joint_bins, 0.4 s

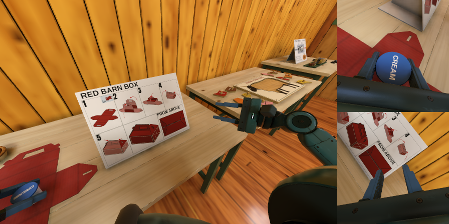R joints -30 54 41 130 111 -43 83, 404 -301 1011, 73 66 -18, 46 -29 83, 40. L joints -18 31 36 121 -91 82 -52, 368 328 857, 56 -65 -52, -76 -64 -1, 55. Torso joints 319. Base. Camera 114 -24 1263, 78 -22 -59, -27 -96 0

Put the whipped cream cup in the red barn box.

128 128 128 128 128 128 128 92 127 126 125 125 126 126 123 196 128 128 128 128
